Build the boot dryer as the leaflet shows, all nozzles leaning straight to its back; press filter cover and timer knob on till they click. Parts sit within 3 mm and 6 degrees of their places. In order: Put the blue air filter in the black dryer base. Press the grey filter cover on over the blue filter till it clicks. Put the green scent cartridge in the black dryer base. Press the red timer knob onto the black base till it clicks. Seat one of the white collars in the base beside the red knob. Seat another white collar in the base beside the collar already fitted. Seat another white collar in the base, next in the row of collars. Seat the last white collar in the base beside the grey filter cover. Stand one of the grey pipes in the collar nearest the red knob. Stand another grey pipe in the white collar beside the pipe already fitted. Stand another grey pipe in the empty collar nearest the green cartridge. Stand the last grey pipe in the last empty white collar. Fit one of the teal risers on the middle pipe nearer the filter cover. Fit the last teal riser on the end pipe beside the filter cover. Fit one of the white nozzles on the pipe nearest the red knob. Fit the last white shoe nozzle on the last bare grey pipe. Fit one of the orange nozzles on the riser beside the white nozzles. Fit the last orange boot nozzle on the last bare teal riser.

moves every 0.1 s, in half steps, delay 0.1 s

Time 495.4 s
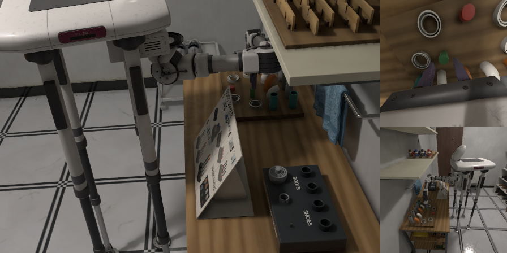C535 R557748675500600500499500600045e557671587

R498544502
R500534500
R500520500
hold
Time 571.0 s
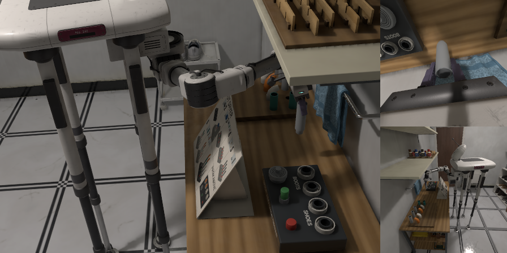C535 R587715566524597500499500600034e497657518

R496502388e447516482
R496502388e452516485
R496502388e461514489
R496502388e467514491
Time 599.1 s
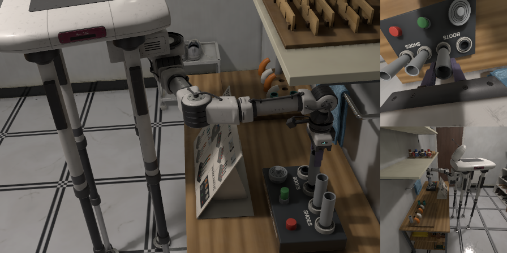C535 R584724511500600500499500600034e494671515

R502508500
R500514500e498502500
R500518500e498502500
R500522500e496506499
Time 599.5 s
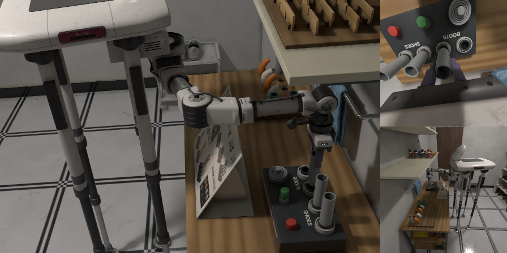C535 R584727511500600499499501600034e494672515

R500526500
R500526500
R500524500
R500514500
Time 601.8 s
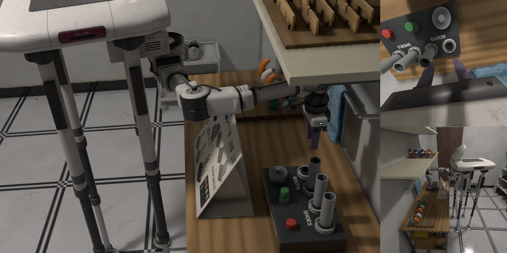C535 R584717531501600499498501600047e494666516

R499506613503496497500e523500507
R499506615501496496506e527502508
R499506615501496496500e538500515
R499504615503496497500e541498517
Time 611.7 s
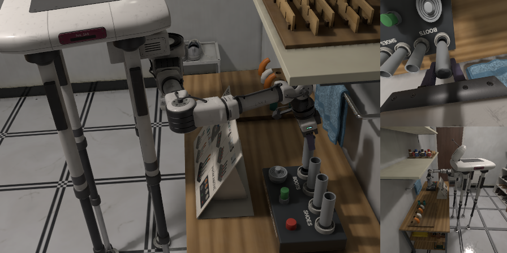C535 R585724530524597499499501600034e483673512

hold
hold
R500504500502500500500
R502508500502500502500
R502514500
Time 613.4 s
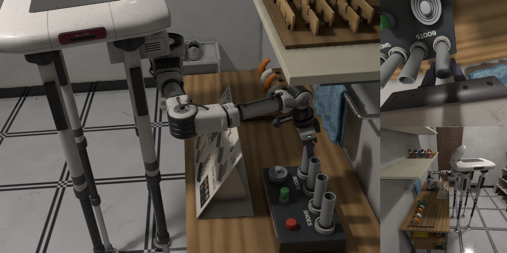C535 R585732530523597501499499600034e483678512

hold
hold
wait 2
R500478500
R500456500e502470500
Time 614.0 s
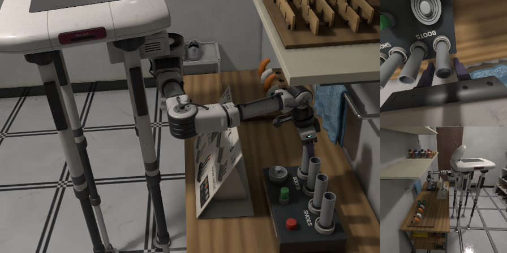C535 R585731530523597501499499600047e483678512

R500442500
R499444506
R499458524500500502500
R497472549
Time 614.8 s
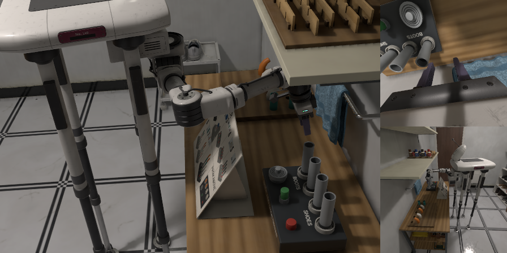C535 R584718548521598500499500600047e487669513

R492518609501500506500e554496516
R492518609501500506500e561492522
R490518608500500508500e564492525
R490518610500500508500e569494530
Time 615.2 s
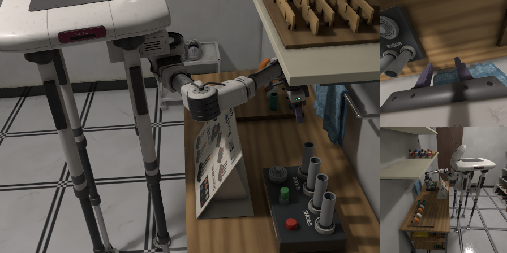C535 R582723574515599500500500600053e502667518

R491518611500500508500e574498535
R492518609500500508500e577500542
R492518609500500508500e579504549
R492518609501500506500e578504554
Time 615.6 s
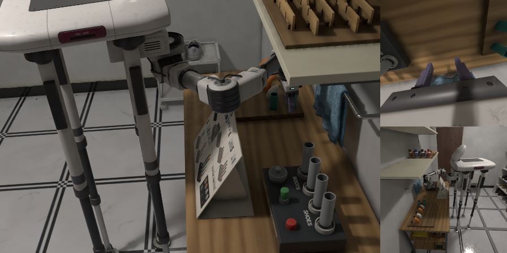C535 R580726594510599499500501600053e514666524

R490518608501500506500e575504558
R490518608501500506500e574506564
R492518609501500506500e572510570
R492520609501498506500e569512575
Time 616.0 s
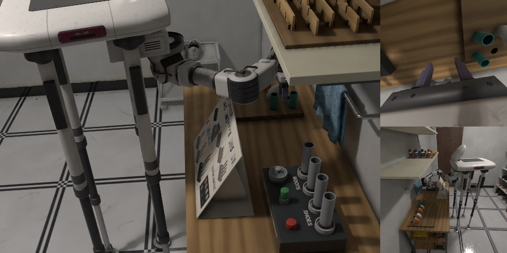C535 R579730617506600499500501600053e530667536

R492522609501498506500e566508582
R493522605501500506500
R493528593
R493534576500500502500
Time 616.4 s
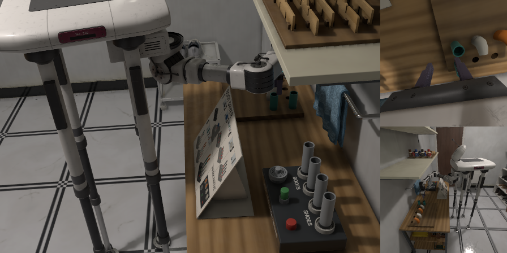C535 R577734640501600499499501600053e544669553

R495534548
R499530524502500500500
R501518506
R500506502
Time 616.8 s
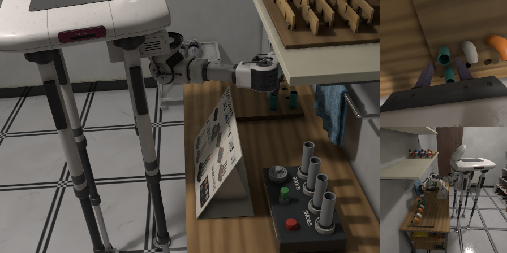C535 R576741649500600499499501600053e550674563

hold
hold
R500516500e500500500
R500532500
R500548500
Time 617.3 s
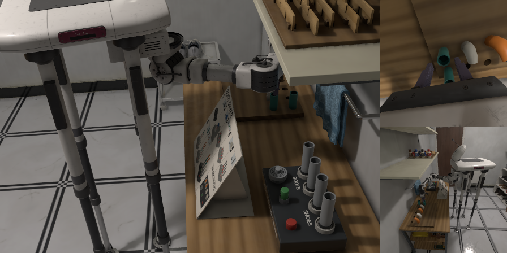C535 R576744649500600500499500600053e550675563

R500552500
R500544500
R500530500500500500471
R500516500
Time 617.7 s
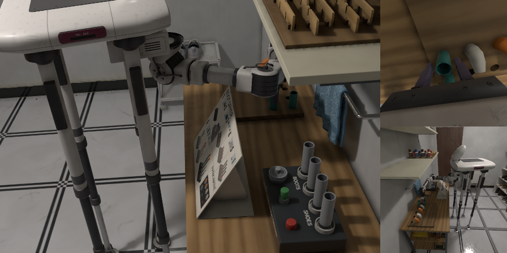C535 R576752649500600500499500600053e550680564

hold
R500502500
hold
hold
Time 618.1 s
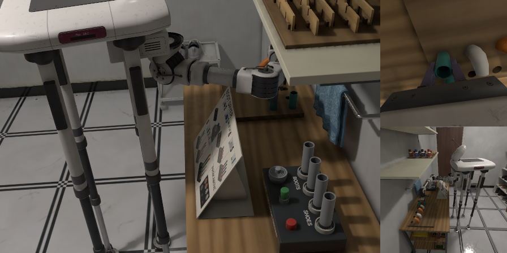C535 R576754649500600500499500600034e550681564

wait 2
R500480500
R500456498
R501428494e494454488
R502410484e491444486
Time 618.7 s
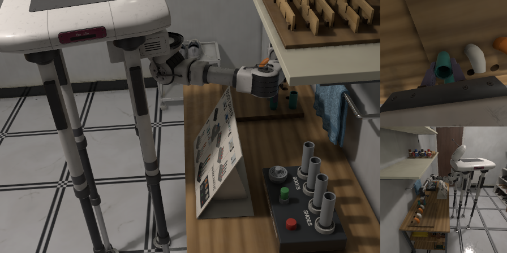C535 R576750649500600500499500600034e550679563

R502406464e480444469
R503414441e470456452
R506430419
R505446405
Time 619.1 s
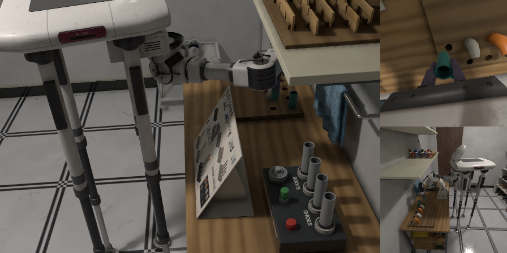C535 R577730640500600500499500600034e544667553

R505462397
R507470395e442486432
R508474393e437484435
R508474393e436490438
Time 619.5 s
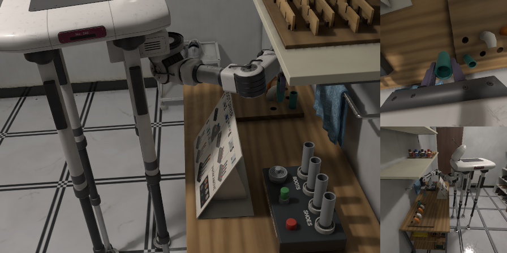C535 R578723621500600500499500600034e534665541

R506474391e433494442
R506474393e437494451
R506474393e436494455
R508472393e441496462
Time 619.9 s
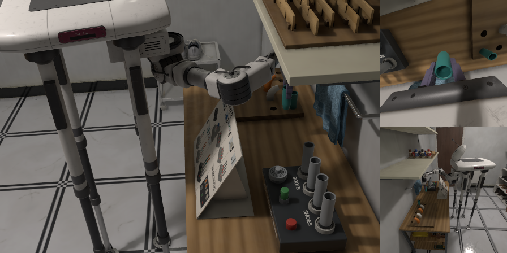C535 R579716595500600500499500600034e517663527

R508474391e444496467
R508474391e447496472
R508474393e452494477
R506474393498500500500e453496479
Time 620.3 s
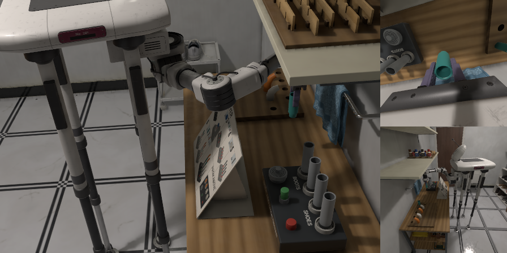C535 R581711572500600500499500600034e506663521

R506472393e459496483
R506472391e462496485
R508474391e473490492
R508474393e477492493
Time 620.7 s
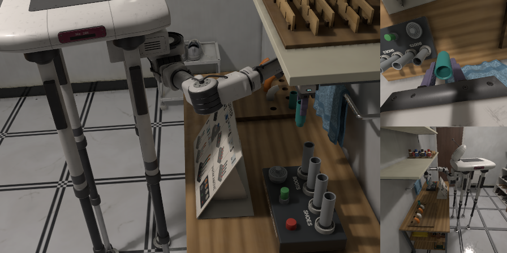C535 R582706553500600500499500600034e500662518

R508474393e482490496
R506476393e488492497
R506482393e494498499
R506490399e500498500
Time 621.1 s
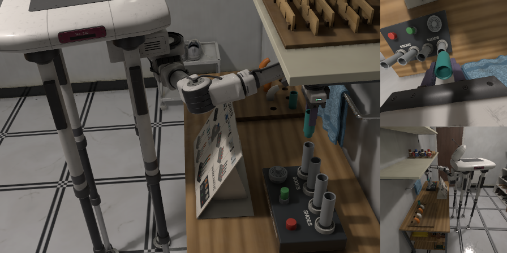C535 R583700530500600500499500600034e496660517

R506508417e500504500
R505522440
R503532468
R501532486
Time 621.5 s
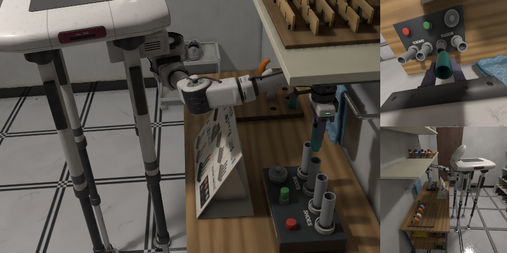C535 R584701512500600500499500600034e496661517

R500520498
R500508500
hold
hold
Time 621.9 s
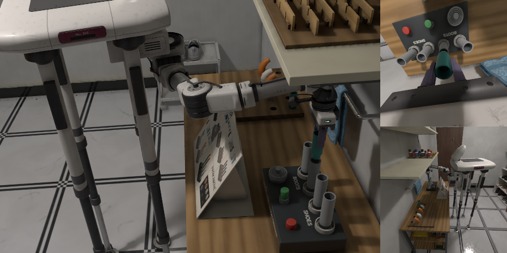C535 R584705511500600499499501600034e496664516

R500504500500500502500
R502508500502500502500
R502516500502500502500
R500520500
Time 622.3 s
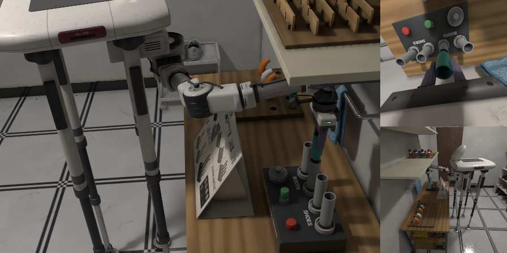C535 R584707511499600500499500600034e496664516

R500524500
R500524500
R500526500
R500522500e494504499
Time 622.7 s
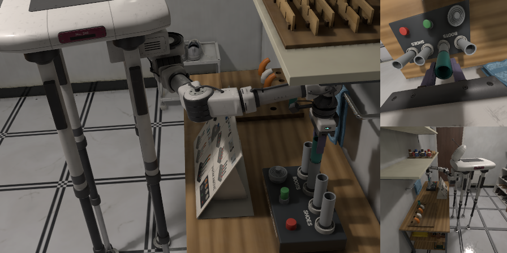C535 R584712511498600500499500600034e496668516

R500514500
hold
hold
R500502500500500502513
R500498500
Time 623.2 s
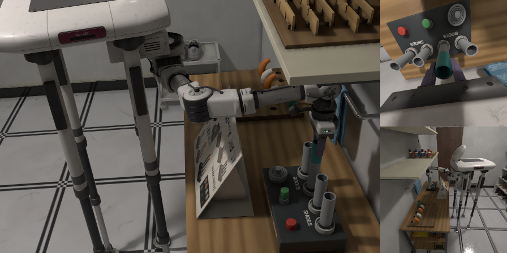C535 R584714511499600500499500600034e496668516

hold
hold
hold
hold
hold
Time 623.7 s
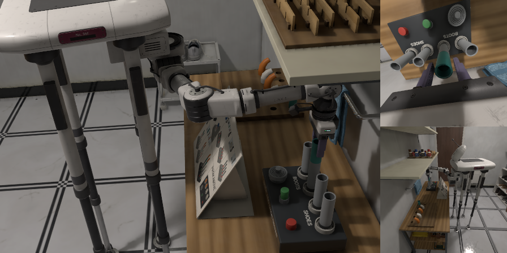C535 R584713511498600500499500600047e496667516

R500478500
R500454502
R500438502
R498436508
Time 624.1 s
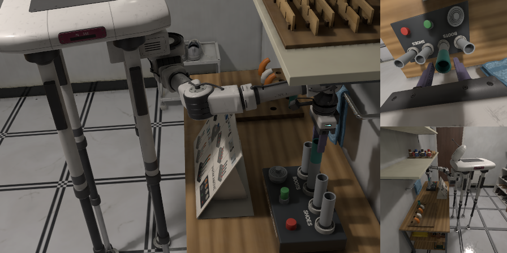C535 R584707511498600500499500600047e497665516

R498448526500500498500e501470504
R499468551500502498500e493476503
R499492578500502498500
R498510600501502496500
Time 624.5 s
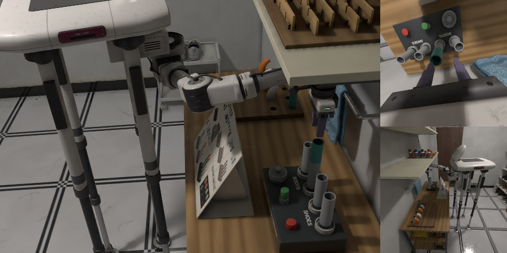C535 R584698518499600500500500600047e496660517

R498522608499502496500e498510498
R498528608499504494506e504510499
R500530609501504494500e514508503
R504530608501504494500e520512504
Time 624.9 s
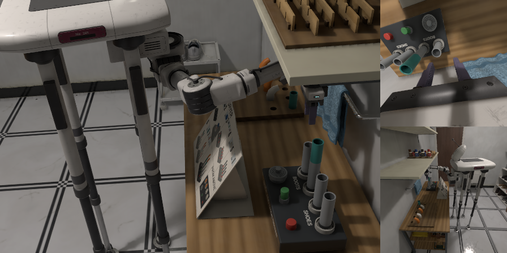C535 R584703540503600499502501600047e496661517

R504532608501502494500e527510508
R506532608501502494500e534508512
R506532608501504494500e540508515
R508530608499504494500e549506521
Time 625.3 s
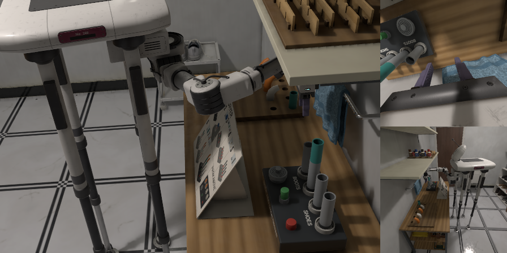C535 R585709563507600499505501600053e502663519

R509530607500504492500e550506524
R509530607500504492500e555506529
R511530607502504492500e562506536
R513532607501504494500e565506541
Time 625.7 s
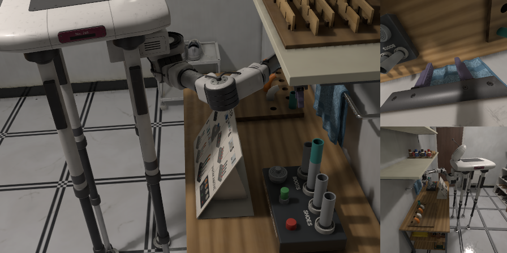C535 R587716585513599498508501600053e513664524

R515532606499504494500e569508548
R515530606500504492500e566506552
R515530606500504492500e567508558
R518530604501504494500e566508564
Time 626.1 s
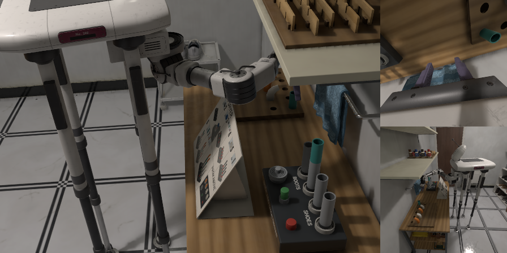C535 R590722608518598497511501599053e527665534

R519530605501502494500
R519532605499502494500
R519534605499502494500
R522536601e555516584
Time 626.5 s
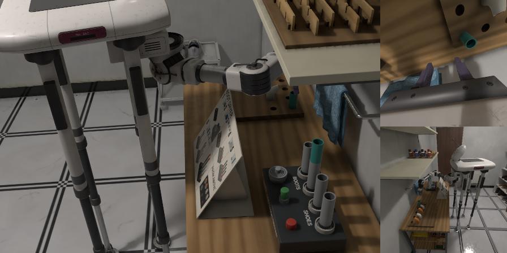C535 R594729630521598496513501599053e541668549

R521540591501502496500e546516580
R516542573501502496500e534518567
R510540545
R505534522
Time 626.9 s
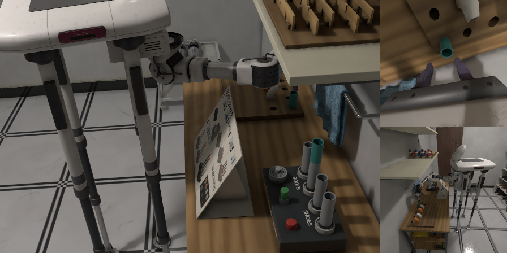C535 R598738648524597496515501599053e551673567

R503518507
hold
R500500500
hold
R500504500
R500516500
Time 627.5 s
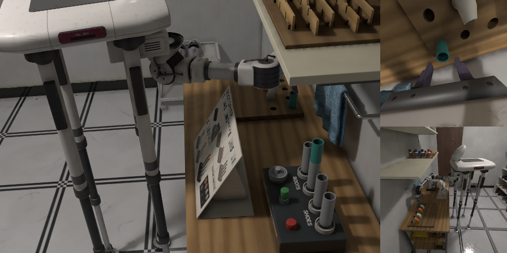C535 R599741649524597496515500599053e552674568

R500532500
R500546500
R500552500e503522505
R500544500
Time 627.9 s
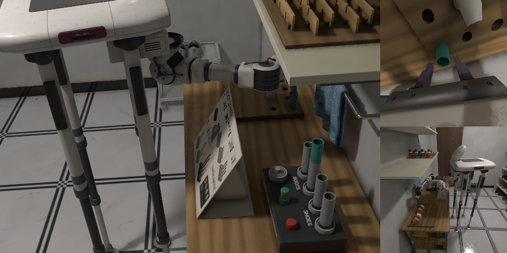C535 R599747649524597496515500599053e552678568

R500528500500500500471
R498516500
hold
R500502500
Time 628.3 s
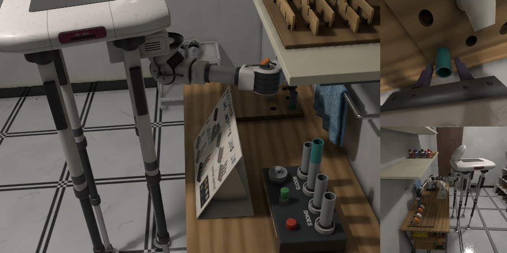C535 R599754649524597496515501599053e552681568

hold
hold
hold
hold
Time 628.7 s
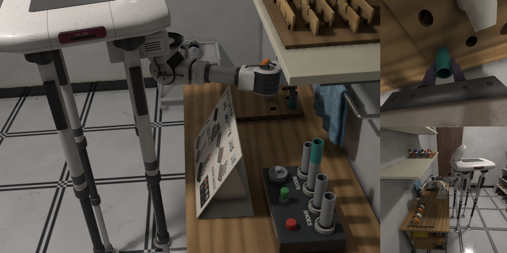C535 R599754649524597496515501599034e552681568

hold
R500480500
R500456498
R498438489
R497432477e490458479
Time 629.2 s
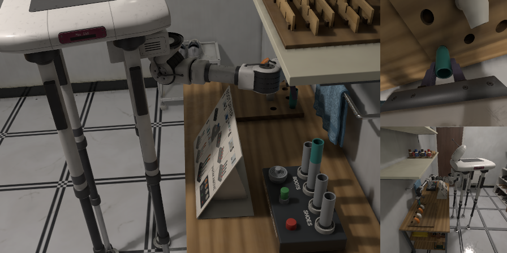C535 R599748649524597496515500599034e552679568

R494432452
R492436426500498500500
R490448406
R490454397500498500500e445474416
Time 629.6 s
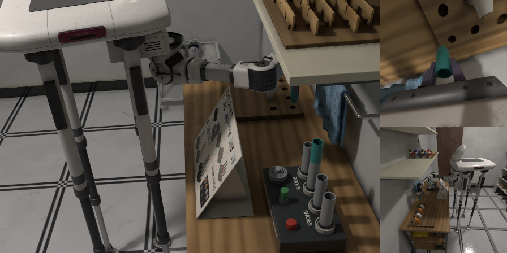C535 R597733634524597496514500599034e545670554

R489462395500496500500e438472418
R489464395
R489466395500496502500
R489464393498496502500e429484433
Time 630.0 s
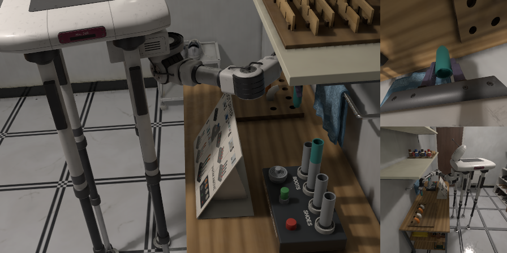C535 R595726615524597497512500599034e535667542

R487464393498494500500e426484438
R489464395500494500500e423488442
R489466395e424492448
R489466393500496502500
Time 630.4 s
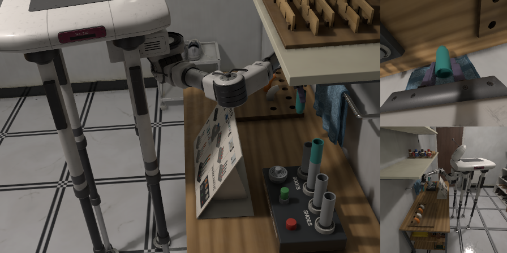C535 R592719593524597498507500600034e519664528

R489466393498496500500
R489464395498496500500
R489464395500496500500e434494473
R489464395500496502500e439490478
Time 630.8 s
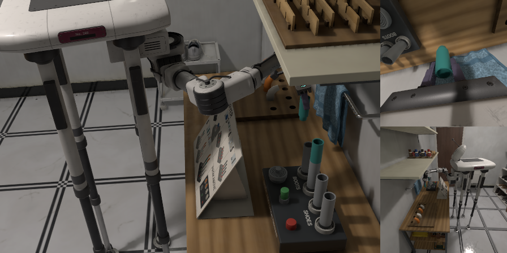C535 R589710568524597499504500600034e501663518

R489466393500496500500e443494481
R489466395500496500500e448498484
R487470395498496500500e454500488
R488476399e461498491
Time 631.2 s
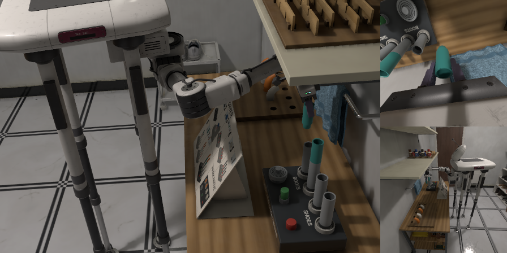C535 R587704548524597500501500600034e492663515

R491488414500498500500
R495500433
R496516462
R498522483
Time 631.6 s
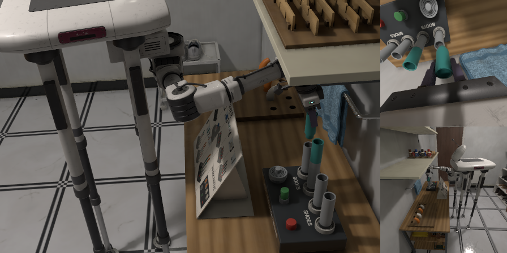C535 R585703531524597500500500600034e484665513

R499516496
R500506500
hold
hold
R500504500500500502500
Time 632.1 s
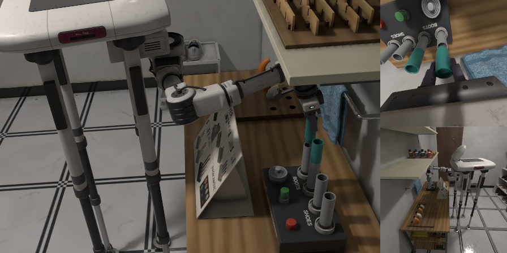C535 R585705531524597500500500600034e484666513

R500508500
R502516500500500502500
R502520500
R500524500
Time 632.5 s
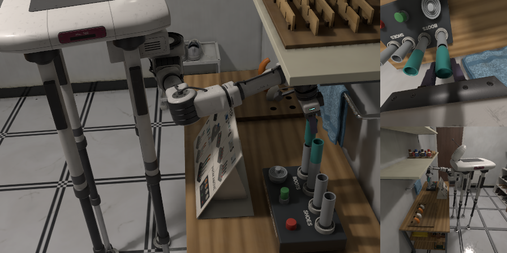C535 R585708531522597499500501600034e485667513

R500524500e494504499
R500524500e496504499
R500522500
R500514500
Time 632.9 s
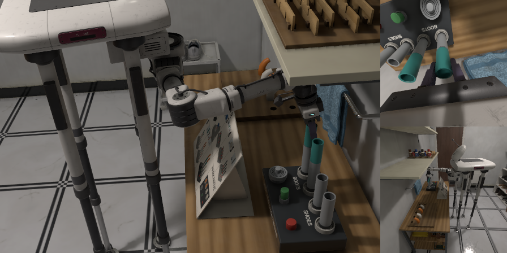C535 R585713531522597499500501600034e484669513

hold
hold
R500502500502500502513
R500498498
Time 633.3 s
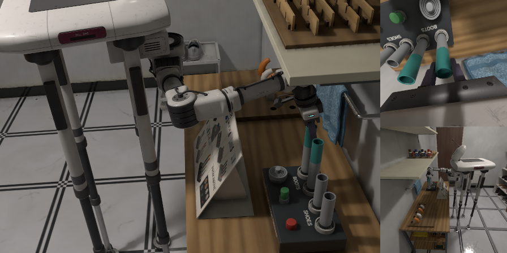C535 R585713531523597499500501600034e484669513

hold
R500498500
hold
hold
